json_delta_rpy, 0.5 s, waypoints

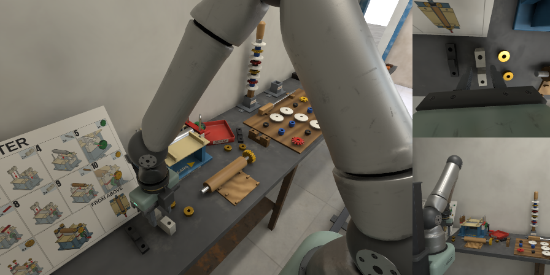R 432 119 44, 0 0 -100, 13 -99 0, 39. Base. Camera 111 284 569, 55 -56 -62, -70 -72 2

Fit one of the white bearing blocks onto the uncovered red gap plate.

{"arm": {"position": {"x": 0.0, "y": -1.0, "z": -22.3}, "rotation": {"roll": 0.0, "pitch": -0.1, "yaw": 0.0}}, "base": {"forward": 0.0, "left": 0.1, "turn_left": 0.0}}
